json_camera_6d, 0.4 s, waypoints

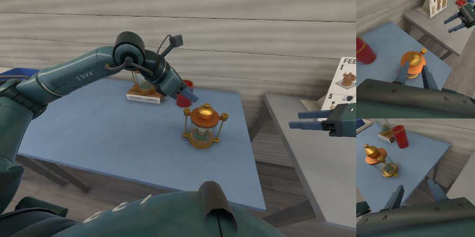R 392 5 417, -46 4 89, 80 -42 43, 63. L 42 -76 410, 70 33 64, 32 65 -69, 34. Base. Head 13 44. Camera 488, 0 -72 -70
{"right": {"position": [0.392, 0.005, 0.417], "rotation": [-0.390, -0.907, -0.160, 0.799, -0.420, 0.431], "gripper": 0.063}, "left": {"position": [0.042, -0.076, 0.410], "rotation": [0.639, -0.684, -0.351, 0.320, 0.652, -0.688], "gripper": 0.034}, "base": [0.000, 0.000, 0.000], "head": [0.223, 0.769]}

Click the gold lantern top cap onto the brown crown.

{"right": {"position": [0.392, 0.006, 0.418], "rotation": [-0.390, -0.907, -0.159, 0.799, -0.420, 0.431], "gripper": 0.063}, "left": {"position": [-0.002, -0.078, 0.386], "rotation": [0.639, -0.685, -0.350, 0.320, 0.651, -0.689], "gripper": 0.034}, "base": [0.000, 0.000, 0.000], "head": [0.224, 0.768]}
